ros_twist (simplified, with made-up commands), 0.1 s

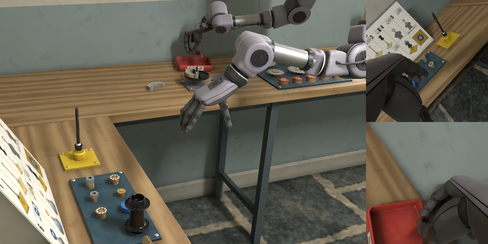R 485 -531 856, 5 -5 -100, 67 -74 7, 7, tips 14 37 124, 22 60 126, 5 56 125, -12 43 56, -28 40 50. L 593 425 960, 0 0 -100, -100 0 0, 96, tips 15 12 123, 26 -105 124, 5 -106 125, -16 -106 122, -40 -102 103. Base. Camera 836 1590 1524, -14 -89 -43, -99 13 5

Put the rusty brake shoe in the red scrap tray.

right_twist: {linear: {x: 0.000, y: -0.007, z: -0.050}, angular: {x: 0.00, y: 0.00, z: 0.00}}
right_gripper: {position: 0.000}
right_thumb: {thumb_x: 0.000, thumb_y: 0.000, thumb_z: 0.000}
right_index: {index_x: 0.000, index_y: 0.000, index_z: 0.000}
right_middle: {middle_x: 0.000, middle_y: 0.000, middle_z: 0.000}
right_ring: {ring_x: 0.000, ring_y: 0.000, ring_z: 0.000}
right_little: {little_x: 0.000, little_y: 0.000, little_z: 0.000}
left_twist: {linear: {x: 0.000, y: 0.000, z: 0.000}, angular: {x: 0.00, y: 0.00, z: 0.00}}
left_gripper: {position: 0.096}
left_thumb: {thumb_x: 0.000, thumb_y: 0.000, thumb_z: 0.000}
left_index: {index_x: 0.000, index_y: 0.000, index_z: 0.000}
left_middle: {middle_x: 0.000, middle_y: 0.000, middle_z: 0.000}
left_ring: {ring_x: 0.000, ring_y: 0.000, ring_z: 0.000}
left_little: {little_x: 0.000, little_y: 0.000, little_z: 0.000}
cmd_vel: {linear: {x: 0.000, y: 0.000}, angular: {z: 0.00}}
